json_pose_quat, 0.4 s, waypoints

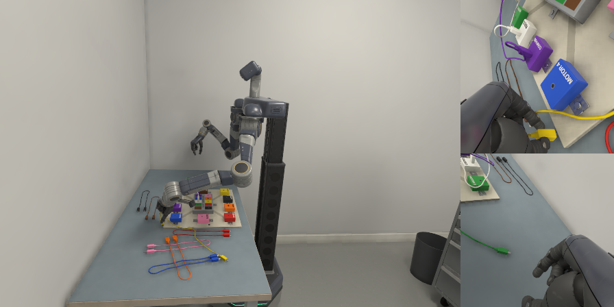R 360 -371 966, -8 12 -99, 82 57 0, 15, tips 15 26 125, 15 69 126, 6 43 74, -10 40 66, -22 39 59. L 505 359 839, 37 0 -93, -1 100 0, 2, tips 14 -33 125, 16 -57 126, 7 -44 65, -10 -42 57, -22 -42 52. Base. Camera 323 1445 1485, -11 -96 -27, -99 10 5
{"right": {"position": [0.360, -0.371, 0.966], "rotation": [0.062, -0.464, -0.883, -0.034], "gripper": 0.015, "thumb": [0.015, 0.026, 0.125], "index": [0.015, 0.069, 0.126], "middle": [0.006, 0.043, 0.074], "ring": [-0.010, 0.040, 0.066], "little": [-0.022, 0.039, 0.059]}, "left": {"position": [0.505, 0.359, 0.839], "rotation": [0.186, -0.004, 0.983, -0.001], "gripper": 0.002, "thumb": [0.014, -0.033, 0.125], "index": [0.016, -0.057, 0.126], "middle": [0.007, -0.044, 0.065], "ring": [-0.010, -0.042, 0.057], "little": [-0.022, -0.042, 0.052]}, "base": [0.000, 0.000, 0.000]}

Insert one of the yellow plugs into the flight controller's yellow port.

{"right": {"position": [0.361, -0.371, 0.965], "rotation": [0.063, -0.460, -0.885, -0.032], "index": [0.015, 0.068, 0.126], "little": [-0.021, 0.039, 0.059]}, "left": {"position": [0.501, 0.359, 0.840], "rotation": [0.198, -0.003, 0.980, 0.001], "gripper": 0.000, "thumb": [0.015, -0.041, 0.123], "index": [0.017, -0.049, 0.124], "middle": [0.007, -0.044, 0.064], "ring": [-0.011, -0.043, 0.057], "little": [-0.021, -0.041, 0.052]}}
